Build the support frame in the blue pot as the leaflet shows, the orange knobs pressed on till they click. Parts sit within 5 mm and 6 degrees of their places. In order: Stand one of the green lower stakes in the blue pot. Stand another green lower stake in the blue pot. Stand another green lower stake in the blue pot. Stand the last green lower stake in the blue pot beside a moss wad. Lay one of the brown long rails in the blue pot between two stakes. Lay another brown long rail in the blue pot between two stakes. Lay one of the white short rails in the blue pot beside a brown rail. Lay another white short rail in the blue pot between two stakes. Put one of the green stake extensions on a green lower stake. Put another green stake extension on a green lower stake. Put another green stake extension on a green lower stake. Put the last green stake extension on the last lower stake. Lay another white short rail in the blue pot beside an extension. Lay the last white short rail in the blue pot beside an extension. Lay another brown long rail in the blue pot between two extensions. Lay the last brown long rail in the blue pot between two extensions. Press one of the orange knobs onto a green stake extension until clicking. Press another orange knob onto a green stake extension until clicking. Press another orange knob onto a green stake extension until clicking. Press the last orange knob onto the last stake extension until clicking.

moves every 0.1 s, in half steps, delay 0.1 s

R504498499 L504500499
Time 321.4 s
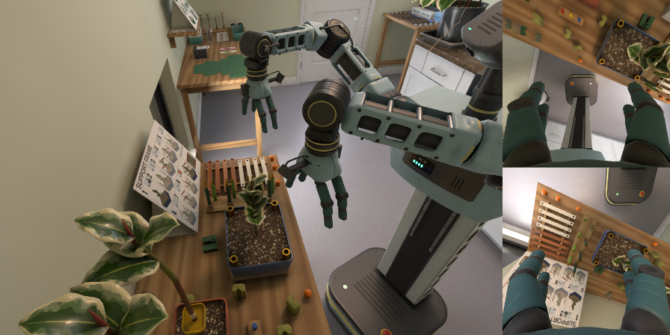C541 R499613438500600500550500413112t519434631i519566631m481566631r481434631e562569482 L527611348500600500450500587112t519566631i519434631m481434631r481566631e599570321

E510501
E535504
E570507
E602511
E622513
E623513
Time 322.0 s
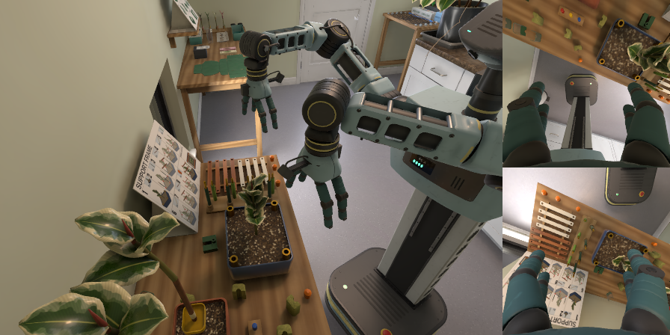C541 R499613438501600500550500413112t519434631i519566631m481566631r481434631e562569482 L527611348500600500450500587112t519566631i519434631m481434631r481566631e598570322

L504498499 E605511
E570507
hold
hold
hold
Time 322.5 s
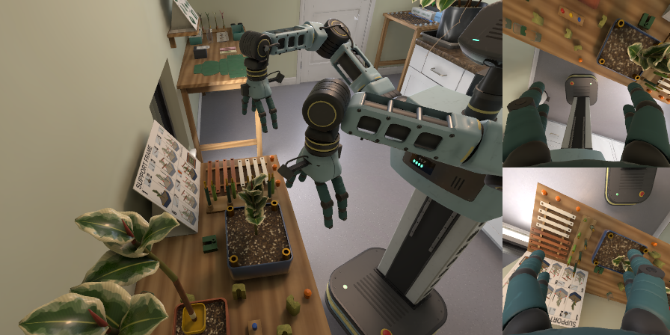C541 R499613438500600500550500413112t519434631i519566631m481566631r481434631e562569482 L528611347500600500450500587112t519566631i519434631m481434631r481566631e598570322

hold
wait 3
R503500502
R506504510500502500500
R508512523498506499500
R510522538497510498500e514524529
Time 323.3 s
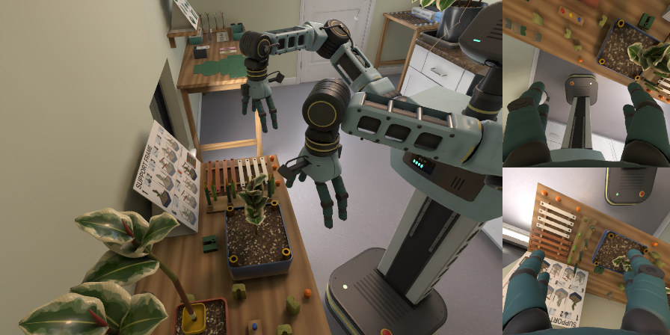C541 R500614439501600500549500413112t519434631i519566631m481566631r481434631e562570483 L527611347500600500450500587112t519566631i519434631m481434631r481566631e598570322

R515536550495514497500e518534538
R519552555493514496500e522544545
R525568549490514494500e520560549
R530584536487510490500e516574548
R536596514486504488500e507586543
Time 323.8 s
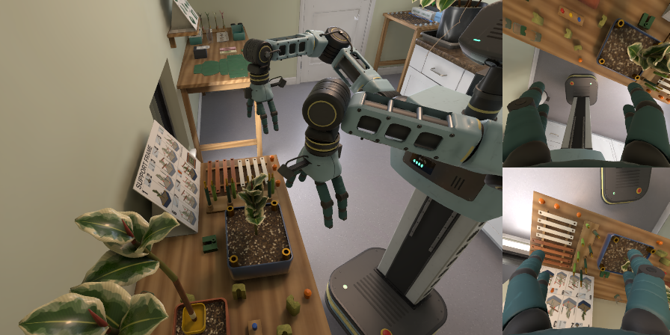C541 R502623449503600494541493409112t519434631i519566631m481566631r481434631e566577490 L528611348500600500450500587112t519566631i519434631m481434631r481566631e598570321

R539604483486496488500e494596534
R541606452486488488500e481602521
R545600422488480489500e465606508
R546590395491472492500e449598492
R549574378493464496500e441582478
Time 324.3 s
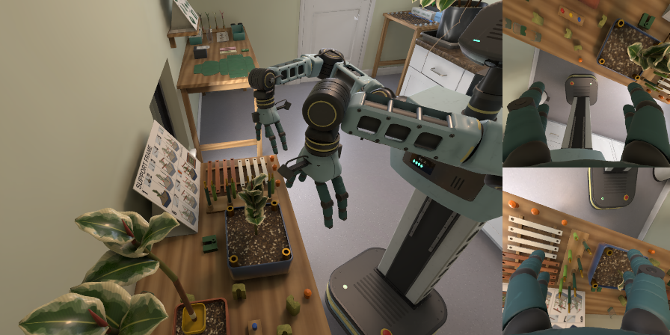C541 R510644443512598485544481412112t519434631i519566631m481566631r481434631e565595497 L528611348500600500450500587112t519566631i519434631m481434631r481566631e598571322

R552556369496458502500e436566463
R553540371500454507500e432546454 Le498502503
R555526380505452512500e432530449
R552516394509454517500e437508445 Le497502501
R549510411511456518500e441492446 Le497504501
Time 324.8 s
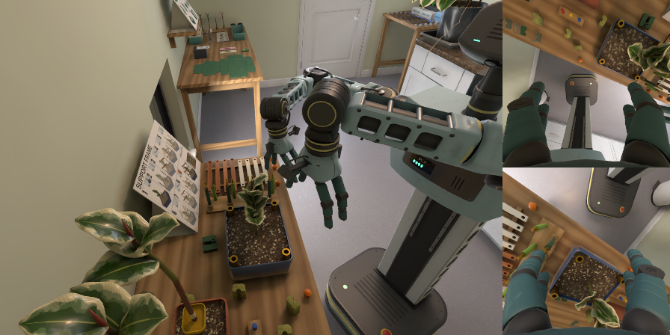C541 R520654418513598488568482429112t519434631i519566631m481566631r481434631e553609491 L527611347500600500450500587112t519566631i519434631m481434631r481566631e599570321

R542504432512464519500e453482452 Le495506504
R533502450511470518500e466478459
R527500465509476517500e474480469
R520498477506482513500e482484476
R512498486505488507500e488484481
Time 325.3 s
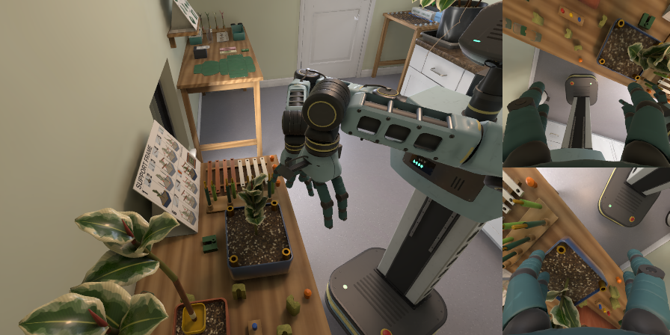C541 R526656406503600498584497446112t519434631i519566631m481566631r481434631e543606481 L528611347500600500450500587112t519566631i519434631m481434631r481566631e598571322

Re493492492
hold
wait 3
R504498498
R505498499
hold
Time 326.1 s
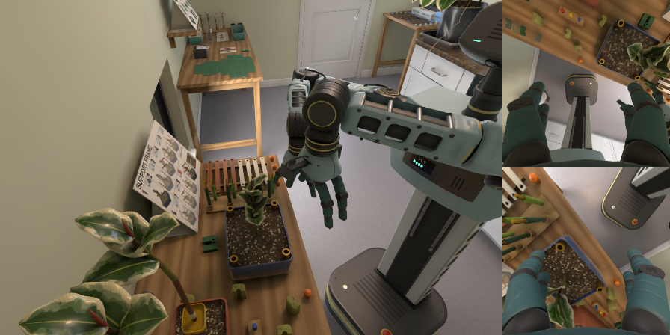C541 R527655405500600500586500450112t519434631i519566631m481566631r481434631e542604480 L528611347500600500450500587112t519566631i519434631m481434631r481566631e598571322

R505498499
hold
hold
R474492506495488504500t500507500i500493500m500493500r500507500
R443488511486472508500t500512500i500488500m500488500r500512500
R403486520478456510500t500511500
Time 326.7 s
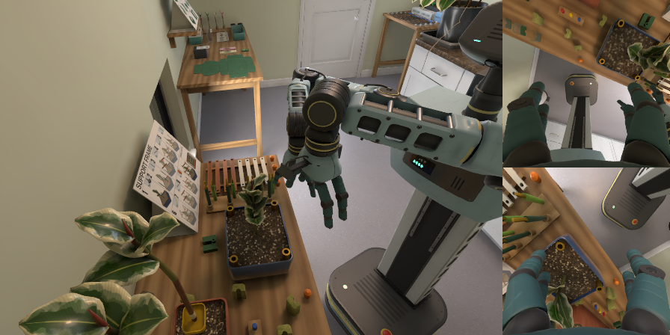C541 R526655405500600499588500452109t519438631i519563631m481563631r481437632e542604480 L528611347500600500450500587112t519566631i519434631m481434631r481566631e598571322

R375490525473448510500t500511500i500489500m500489500r500511500
R358494527471444511500t500511500i500489500m500489500r500511500
R348498528472446509500t500511500i500489500m500489500r500511500
R348504532474450508500t500511500i500489500m500489500r500511500
R349512542475456507500t500511500i500489500m500489500r500511500
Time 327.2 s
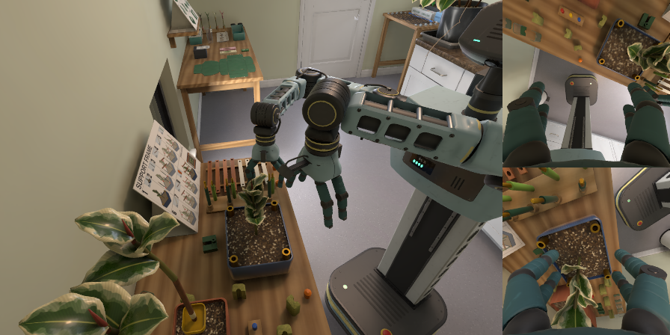C541 R500654409499598480599498486074t519456631i519546632m481546632r481454632e545606483 L527611348500600500450500587112t519566631i519434631m481434631r481566631e598571322

R358522554479462504500t500511500i500489500m500489500r500511500
R368528565484470504500t500511500i500489500m500489500r500511500
R392532567488478505500t500512500i500489500m500489500r500511500
R417530561493486505500t500512500i500488500m500488500r500512500
R446524545496492502500t500506499i500488499m500488499r500512499
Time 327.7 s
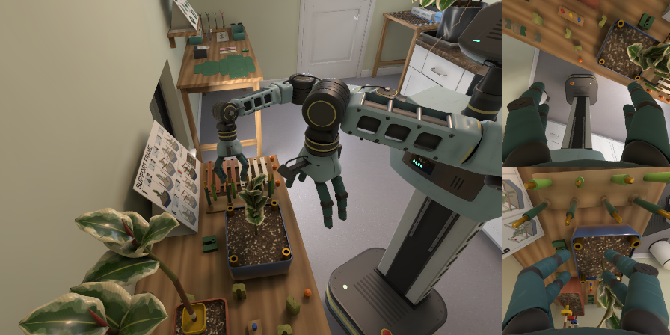C541 R473659420504594467600499510043t519472632i519531632m481531632r481469632e539608476 L527611348500600500450500587112t519566631i519434631m481434631r481566631e599570321

R469516530t500506499i500494499m500494499r500506499
R487508515t500501499i500497499m500497499r500503499
R494502506t500510497i500487496m500487496r500513496
R499500502t500501500i500497500m500497500r500503500
Rt500510497i500483495m500483495r500517495
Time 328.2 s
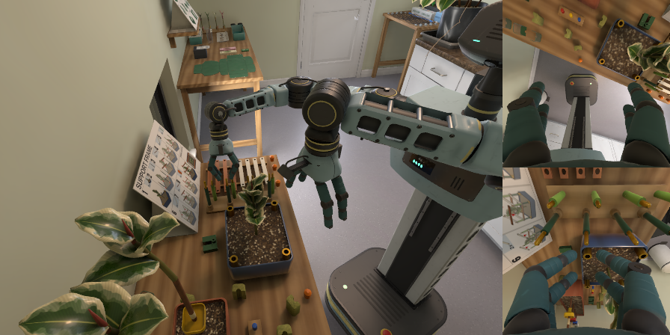C541 R467661426504594466599500512020t519482630i519518630m481518630r481482630e537609472 L527611347500600500450500587112t519566631i519434631m481434631r481566631e599570321

Rt500498501i500501501m500501501r500499501
Rt500497502i500504502m500504502r500496502
hold
Rt500497501
hold
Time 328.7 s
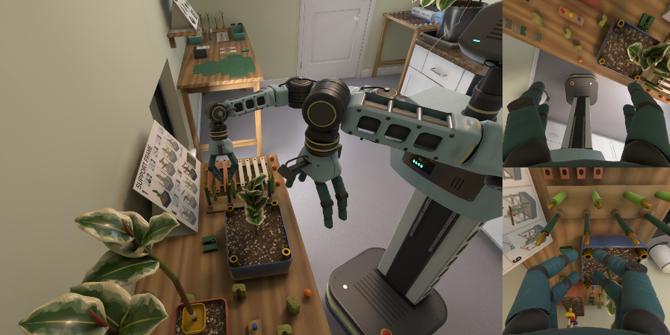C541 R467662426504594466599500512022t519481631i519518631m481518631r481482631e537609472 L527611347500600500450500587112t519566631i519434631m481434631r481566631e599570321

Ri500501500m500501500r500499500
R504514500e498498499
R505542499
R505570499
R505586499
R504582500
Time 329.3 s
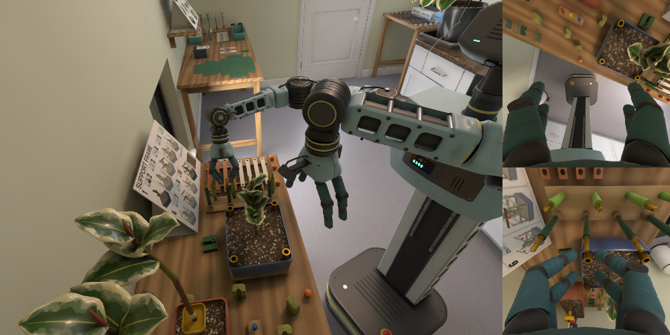C541 R467667425504594466599500512024t519480631i519520631m481520631r481480631e537610472 L528611347500600500450500587112t519566631i519434631m481434631r481566631e599570321

R504562500
R504538500
hold
hold
hold
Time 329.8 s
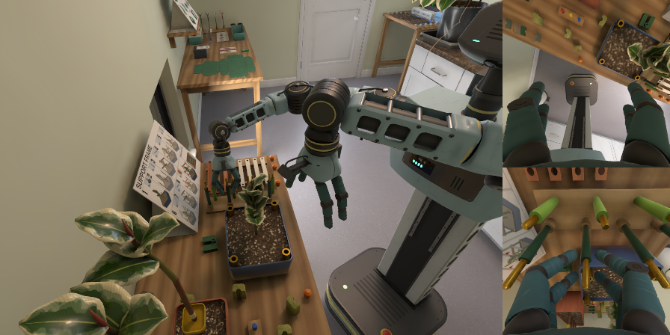C541 R467679426504594466599500512024t519480631i519520631m481520631r481480631e536613471 L527611348500600500450500587112t519566631i519434631m481434631r481566631e599570321

hold
R501498498t500505500i500495500m500495500r500505500
hold
Ri500495500m500495500r500505500
Rt500505500i500495500m500495500r500505500
Rt500505500i500495500m500495500r500505500
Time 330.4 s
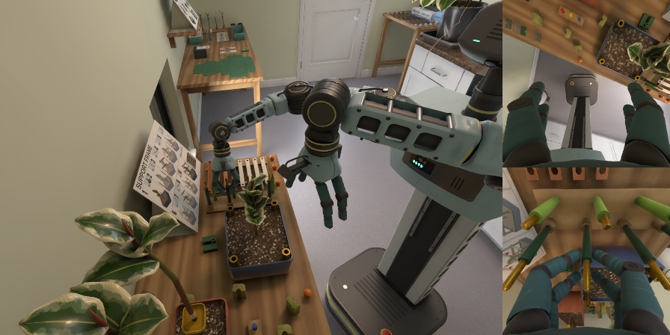C541 R467679425504594466599500512014t519485631i519515631m481515631r481485631e536613470 L527611347500600500450500587112t519566631i519434631m481434631r481566631e599570321

Rt500503500i500497500m500497500r500503500
Rt500505498i500490496m500492497r500508497
Rt500510495i500482491m500485492r500515492
Rt500514493i500476488m500480489r500520489
R503494499
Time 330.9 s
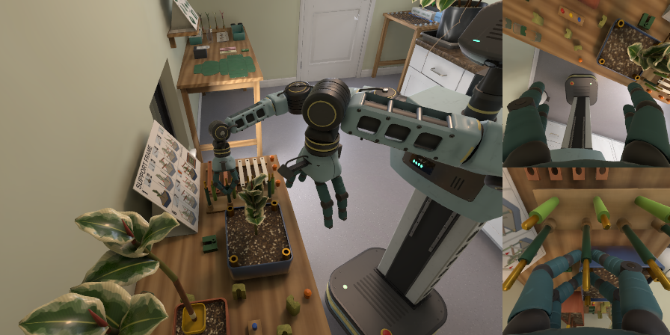C541 R467679425504594466599500512008t519488631i519512631m481506628r481494628e536613470 L527611347500600500450500587112t519566631i519434631m481434631r481566631e599570321

R503474499t500515493i500476488m500484491r500516491
R503452499m500483491r500517491
R502434497t500515493i500475487
R501424491
R489418471m500482490r500518490
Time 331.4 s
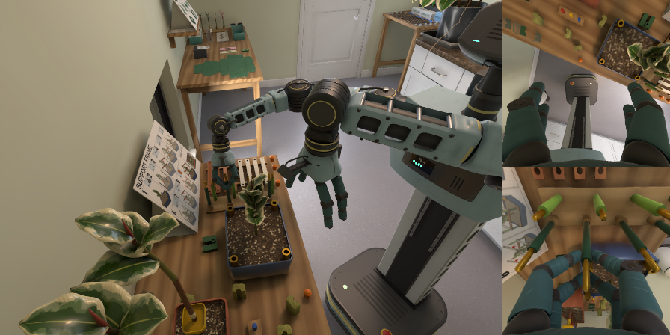C541 R467672425504594466599500512008t519488630i519512631m481505628r481495628e536612471 L527611348500600500450500587112t519566631i519434631m481434631r481566631e599570321

R479414449t500516493
R480416426
R488424412
R502440409
R512456415
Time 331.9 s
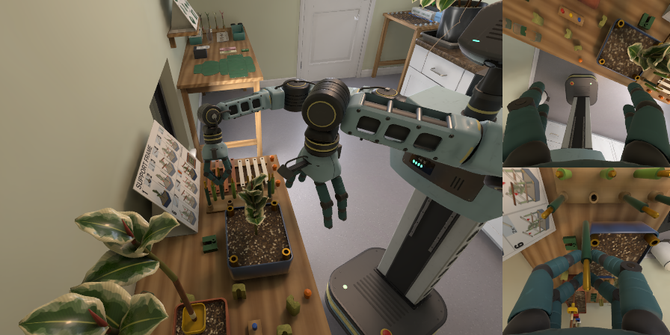C541 R463657414504594466599500512008t519488630i519512631m481505628r481495628e533607464 L527611347500600500450500587112t519566631i519434631m481434631r481566631e598570321

R516474433
R514484455
R509492475
hold
R505498496
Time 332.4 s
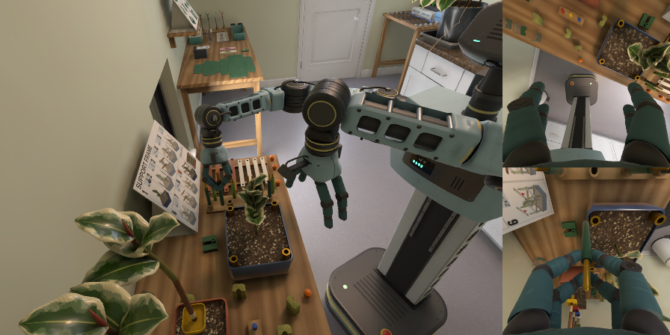C541 R465652403504594466599500512008t519488630i519512631m481505628r481495628e531605458 L527611347500600500450500587112t519566631i519434631m481434631r481566631e599570321

hold
hold
R522504499498500499500
R538512499499500497500
R541516501
R530516501e508498518
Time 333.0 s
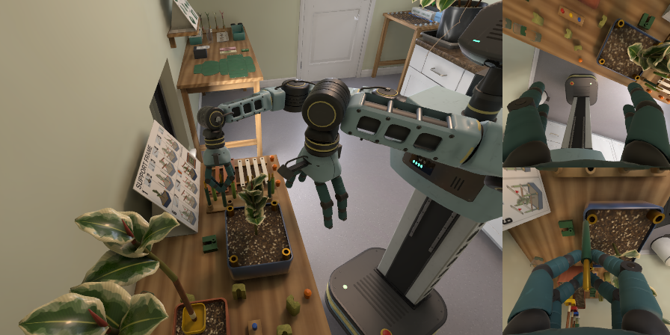C541 R468653402505594466599500512008t519488630i519512631m481505628r481495628e531606460 L527611347500600500450500587112t519566631i519434631m481434631r481566631e599570321

R516512500e501498505
hold
R505502499
hold
hold
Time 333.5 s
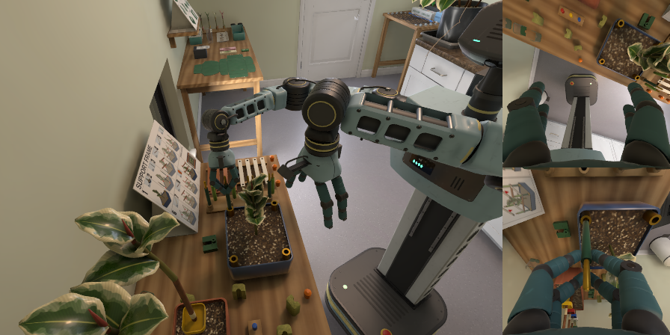C541 R471656402505594466599499512008t519488630i519512631m481505628r481495628e532606463 L527611347500600500450500587112t519566631i519434631m481434631r481566631e598570321

hold
R503500499
R504502500
R504506500
R504508500
R503510502
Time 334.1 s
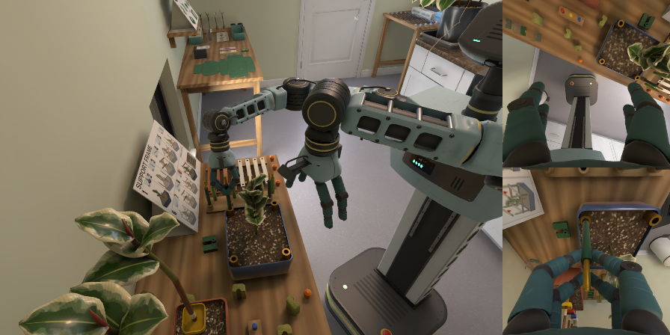C541 R471657402505594466599499512008t519488630i519512631m481505628r481495628e532606463 L527611347500600500450500587112t519566631i519434631m481434631r481566631e599570321

R502510501
R503512499
R503512499
R505512499
R504512500
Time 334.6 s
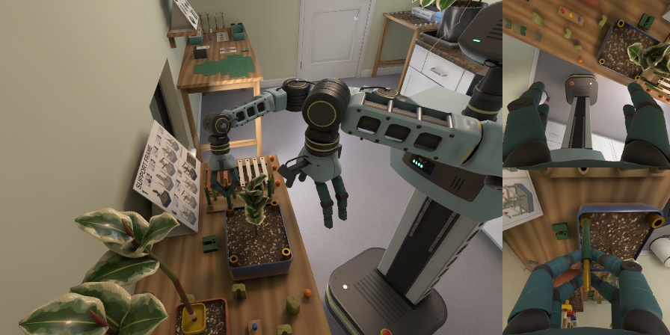C541 R471659402505594466599499512008t519488630i519512631m481505628r481495628e532607463 L527611347500600500450500587112t519566631i519434631m481434631r481566631e599570321

R503512499
R503512499
R503512499
R503512499
R504514500
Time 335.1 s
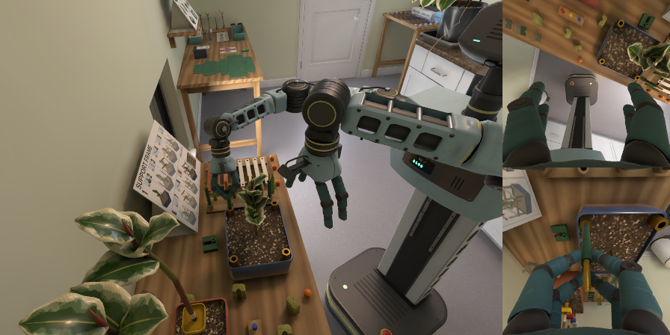C541 R471662402505594466599499512008t519488630i519512631m481505628r481495628e532608463 L527611347500600500450500587112t519566631i519434631m481434631r481566631e599570321

R504514500
R504514500
R503512499
R503508499
R503504499
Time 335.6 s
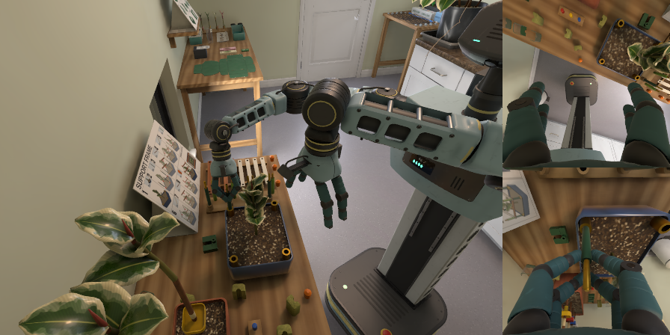C541 R471665402505594466599499512008t519489630i519512631m481505628r481495628e532609463 L527611347500600500450500587112t519566631i519434631m481434631r481566631e599570321

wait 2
R503502499t500512495i500480490m500487493r500513493
Rt500504499i500493498m500495498r500505498
R503500499t500499500i500501500m500501500r500499500
Rt500497500i500503500m500503500r500497500
R503498499t500495500i500505500m500505500r500495500
R503492499t500492500i500507500m500509501r500491501
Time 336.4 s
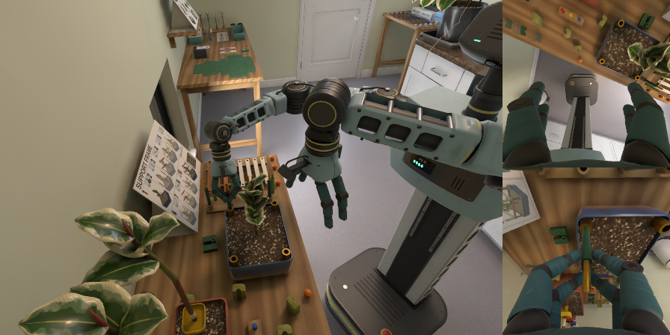C541 R471665403505594466599499512013t518486631i519515631m481508629r481492629e532609463 L528611347500600500450500587112t519566631i519434631m481434631r481566631e598570321

R505472499t500494500i500505500m500510502r500490502
R505446499t500497500m500509502r500491502
R504420500
R505406503
R516410512504498500500
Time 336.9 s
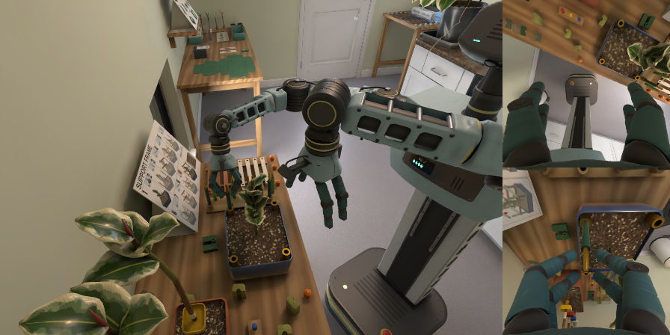C541 R471657402505594466599499512024t518480631i519520631m481518631r481482631e533607463 L528611347500600500450500587112t519566631i519434631m481434631r481566631e599570321

R533426523509496501500
R561448547515492502500m500501500r500499500
R587470566519490504500
R611494580525488505500
R628516583527486506500
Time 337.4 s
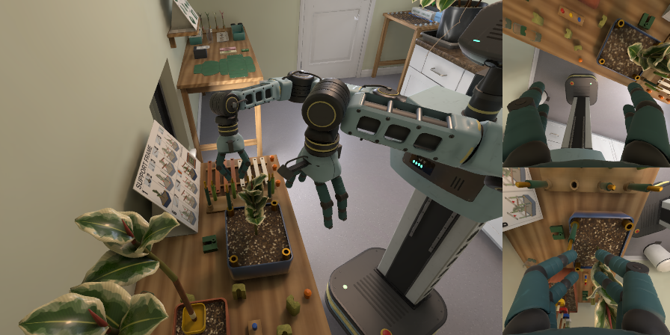C541 R480645410504596474599500516024t518480631i519520631m481520631r481480631e536603470 L527611347500600500450500587112t519566631i519434631m481434631r481566631e598570321

R638534577531484506500
R640544569531484506500
R627544557528484504500
R609538544523488504500
R580528530518490501500
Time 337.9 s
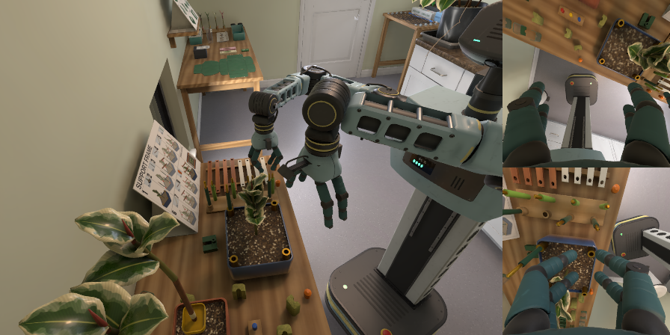C541 R506652425501600493597501525024t518480631i519520631m481520631r481480631e550606488 L528611347500600500450500587112t519566631i519434631m481434631r481566631e598571321

R555520518512494500500
R532510509507496500500
hold
hold
R504500500
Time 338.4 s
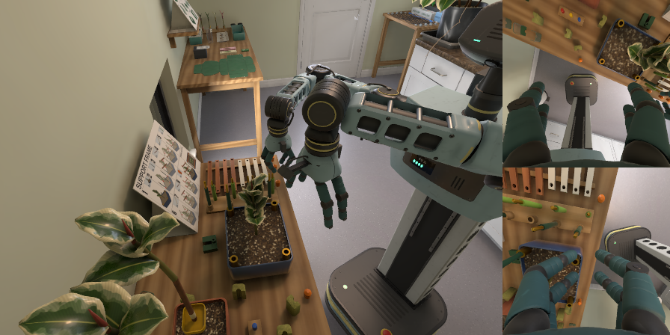C541 R514655428500600500596500529024t518480631i519520631m481520631r481480631e555607493 L527611347500600500450500587112t519566631i519434631m481434631r481566631e598571321

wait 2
R503496499 L504496500
R503486499e498488499 L503488499e498490503
R503474499e498474499 L504474500e498476503
R503458499e498458499 L503458499e499460502
R503444499e498448499 L505444499e498450503
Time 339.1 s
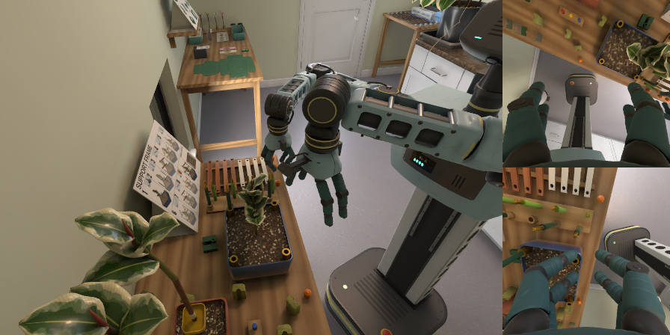C541 R514653428500600500596500529024t518480631i519520631m481520631r481480631e555606493 L527608348500600500450500587112t519566631i519434631m481434631r481566631e598569322

R503430499e498442499 L505432499e498444508
R503428499e498440499 L505430499e498444508
R503434499e498442499 L503434499e496444507
R503440499e498440499 L503440499e497446505
R503440499e498440499 L503440499e497444505
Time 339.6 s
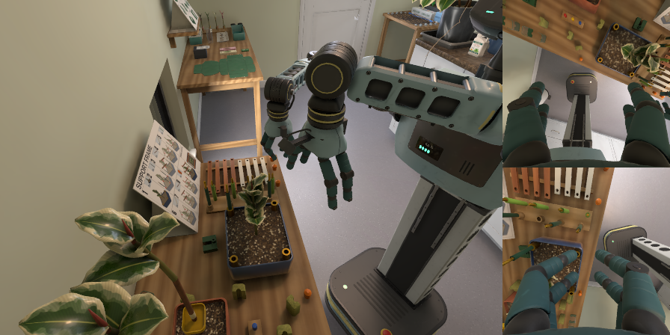C541 R514640428500600500596500529024t518480631i519520631m481520631r481480631e555595492 L528596347500600500450500587112t519566631i519434631m481434631r481566631e598558322

R503438499e498440499 L504440500e498444503
R503440499e498442499 L505440499e498444503
R503442499e498444499 L505444499e499446502
R503444499e498444499 L505446499e499448502
R503444499e498444499 L503446499e496448502
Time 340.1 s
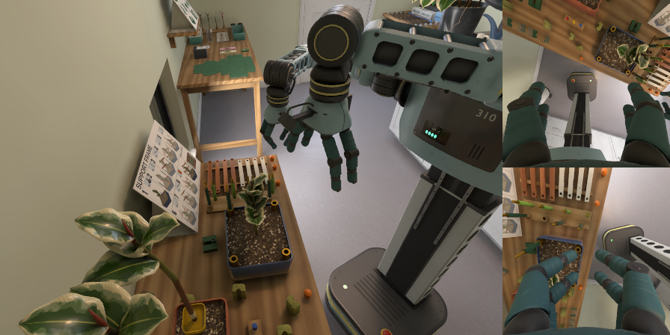C541 R514628428500600500596500529024t518480631i519520631m481520631r481480631e555583492 L528584347500600500450500587112t519566631i519434631m481434631r481566631e598546322

R503442499e498442499 L503442499e496446502
R503440499e498440499 L504440500e498444503
R503442499e498442499 L505442499e499444502
R504450498e500444500 L505452499e499446497
R505466499e500456500 L505466499e498458496
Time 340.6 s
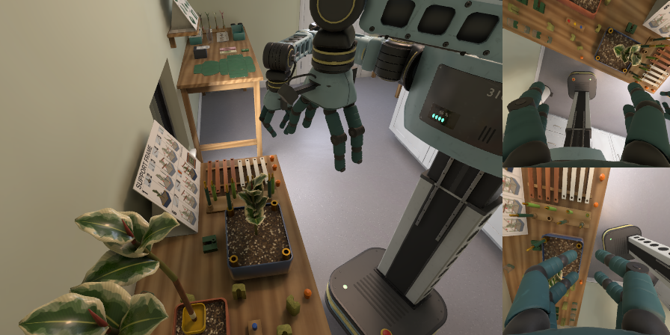C541 R514617428500600500596500529024t518480631i519520631m481520631r481480631e555571492 L527573348500600500450500587112t519566631i519434631m481434631r481566631e598535322

hold
R503492499
hold
hold
hold
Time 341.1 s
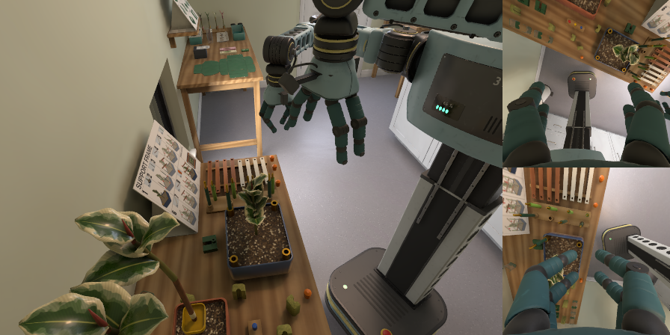C541 R514614428500600500596500529024t518480631i519520631m481520631r481480631e555566493 L527570348500600500450500587112t519566631i519434631m481434631r481566631e599529321

hold
R490524497
R475556495
R455594495
R440618496
R430634497
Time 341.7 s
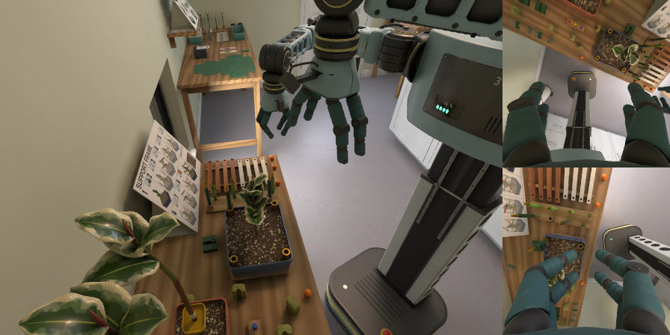C541 R511621428501600500596500529024t518480631i519520631m481520631r481480631e553566491 L528570348500600500450500587112t519566631i519434631m481434631r481566631e599529321

R425638498e451516456
R425638498e449516448
R427634499
R437618501
R449598501
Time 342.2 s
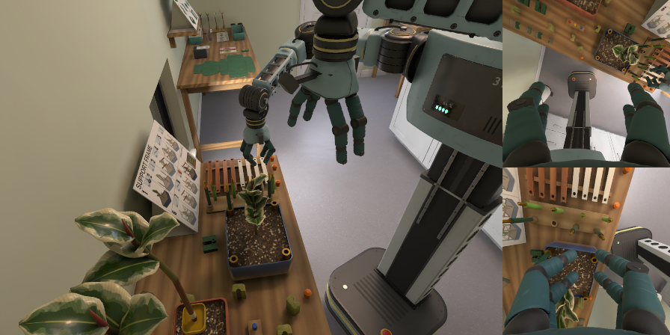C541 R496648427502600500596499529024t518480631i519520631m481520631r481480631e544570482 L527570348500600500450500587112t519566631i519434631m481434631r481566631e599529321

R466568499
R479542500
R491520499
R498508499
hold
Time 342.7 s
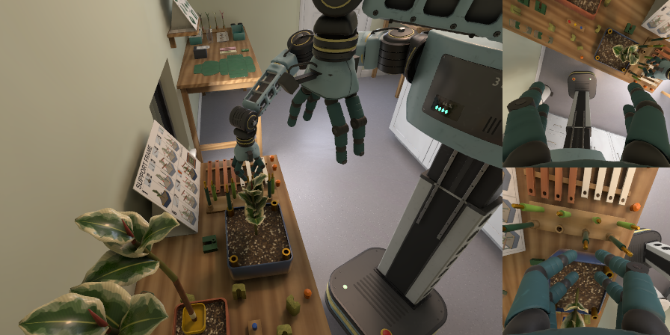C541 R488663427501600500596499529024t518480631i519520631m481520631r481480631e539574475 L527570348500600500450500587112t519566631i519434631m481434631r481566631e599529321

R503500499
hold
hold
R503528499
R501558498
R501582498
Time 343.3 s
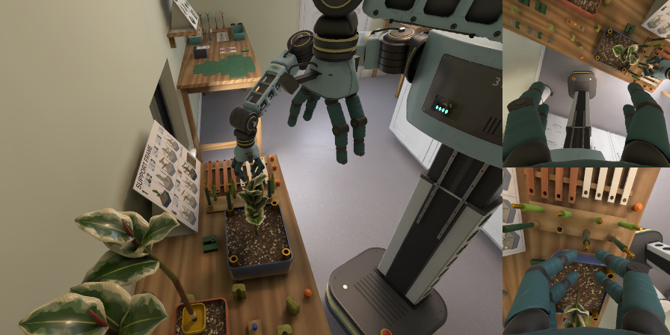C541 R488664427500600500596500529024t518480631i519520631m481520631r481480631e539574474 L528570348500600500450500587112t519566631i519434631m481434631r481566631e599529321

R501588498
R503572499
R504550500
R504524500
R504510500
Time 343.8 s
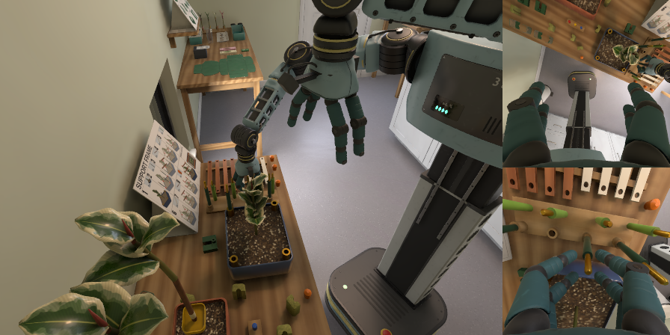C541 R488679427500600500596500529024t518480631i519520631m481520631r481480631e536581468 L527570347500600500450500587112t519566631i519434631m481434631r481566631e599529321

hold
hold
hold
Rt500504500i500495500m500496500r500504500
R504496500
Ri500495500m500496500r500504500
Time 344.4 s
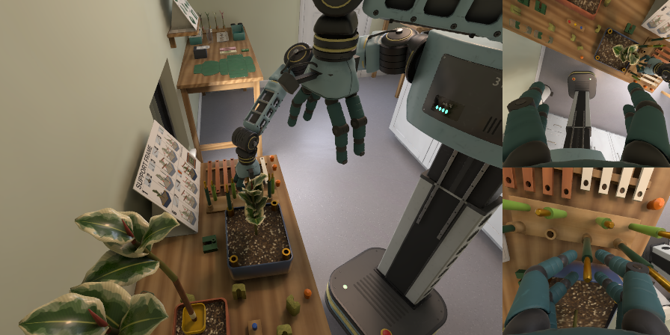C541 R488681427500600500596500529023t518481631i519520631m481519631r481481631e536582468 L527570348500600500450500587112t519566631i519434631m481434631r481566631e599529321

Rt500504500i500495500m500496500r500504500
Ri500495500m500496500r500504500
Rt500504500i500495500m500496500r500504500
Rt500499500i500499500m500496500r500504500
Rt500503499i500494498m500496499r500504499
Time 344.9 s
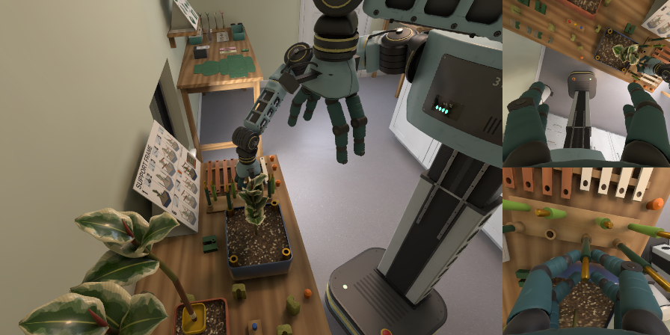C541 R488681427500600500596500529011t518486631i519513631m481513631r481487631e536581468 L528570348500600500450500587112t519566631i519434631m481434631r481566631e599529321

Rt500509496i500485493m500488494r500513494
R503496499t500516493i500476488m500480489r500520489
R503480499t500516493i500476487m500480489r500519489
R503460499t500516493i500475487r500516491
R503440499500498500500
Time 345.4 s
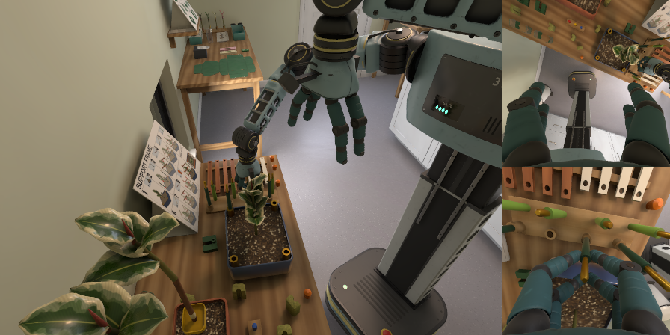C541 R488680427500600500596500529008t518487630i519511631m481506628r481495628e536581468 L527570348500600500450500587112t519566631i519434631m481434631r481566631e599529321

R506430497500494500500
R519430488500484500500
R539434476500470500500
R567432464500452500500
R589428454500438500500e515468530
